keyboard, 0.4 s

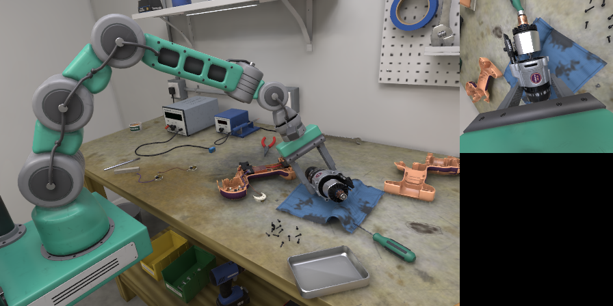R 199 417 702, 44 88 -17, -89 41 -21, 66. Camera 466, -4 40 91, 99 11 0

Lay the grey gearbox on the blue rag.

> d1 f12 w1 i5 e2 j12 x10
